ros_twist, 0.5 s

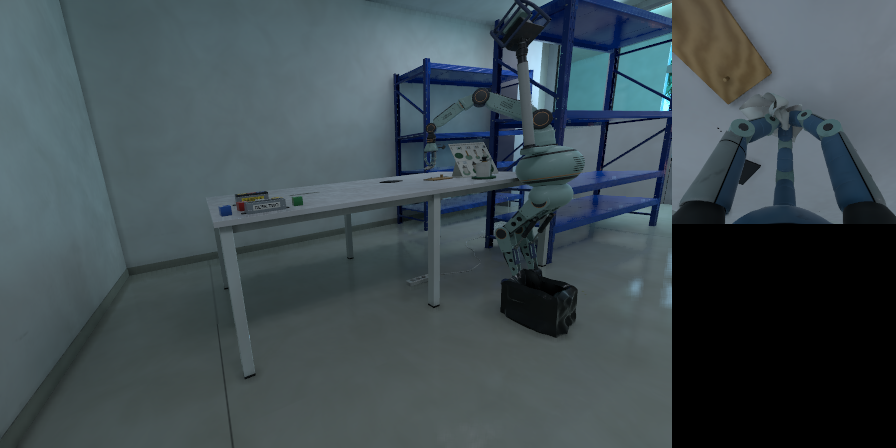R 470 394 874, 0 0 -100, -44 90 0, 3, tips 0 -7 148, 8 8 148, -8 7 149. Base. Camera -1087 1964 947, 88 -43 -22, -45 -89 -7

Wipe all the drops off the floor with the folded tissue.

twist: {linear: {x: -0.001, y: -0.003, z: 0.001}, angular: {x: 0.00, y: 0.01, z: 0.00}}
gripper: {position: 0.000}
thumb: {thumb_x: 0.000, thumb_y: -0.008, thumb_z: 0.004}
index: {index_x: 0.012, index_y: 0.006, index_z: 0.007}
middle: {middle_x: -0.012, middle_y: 0.006, middle_z: 0.006}
cmd_vel: {linear: {x: 0.000, y: 0.000}, angular: {z: 0.000}}
